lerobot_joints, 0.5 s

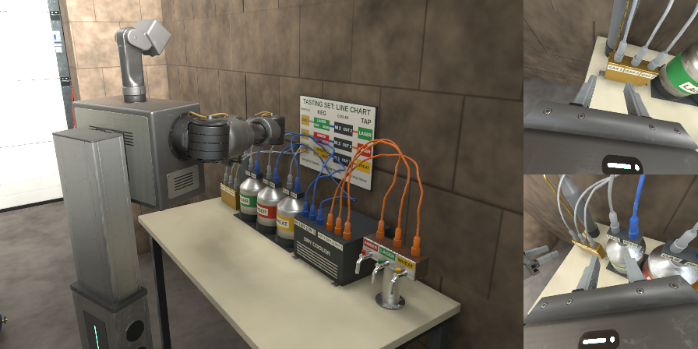R joints 83 -5 -92 87 -69 -57 156, 615 104 282, 77 20 -61, 25 -97 0, 41. L joints 72 54 -106 83 -5 -9 89, 691 377 160, 74 -29 -60, -37 -93 0, 50. Torso joints 851. Base. Camera -719 -1007 785, 77 56 -30, 59 -81 -2
{"right_j1.pos": 83.1, "right_j2.pos": -5.0, "right_j3.pos": -91.6, "right_j4.pos": 86.7, "right_j5.pos": -69.2, "right_j6.pos": -57.4, "right_j7.pos": 155.8, "right_grip.pos": 38, "left_j1.pos": 72.4, "left_j2.pos": 54.5, "left_j3.pos": -105.7, "left_j4.pos": 83.1, "left_j5.pos": -5.4, "left_j6.pos": -9.4, "left_j7.pos": 88.5, "left_grip.pos": 46, "t1.pos": 850.7, "forward.pos": 0.0, "left.pos": 0.0, "turn_left.pos": 0.0}

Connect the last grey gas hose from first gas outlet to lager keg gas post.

{"right_j1.pos": 81.6, "right_j2.pos": -6.6, "right_j3.pos": -88.9, "right_j4.pos": 89.5, "right_j5.pos": -79.1, "right_j6.pos": -58.8, "right_j7.pos": 163.8, "right_grip.pos": 64, "left_j1.pos": 72.6, "left_j2.pos": 57.6, "left_j3.pos": -105.8, "left_j4.pos": 86.1, "left_j5.pos": -7.3, "left_j6.pos": -9.2, "left_j7.pos": 88.3, "left_grip.pos": 63, "t1.pos": 850.8, "forward.pos": 0.1, "left.pos": 0.0, "turn_left.pos": 0.0}
